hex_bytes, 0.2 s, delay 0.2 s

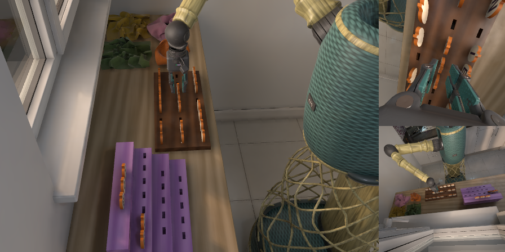R -36 930 1203, 0 100 0, -100 0 -7, 30. Camera 1026, 1 69 72, 100 -1 0

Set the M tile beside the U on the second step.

8057F68F8800800800BA5
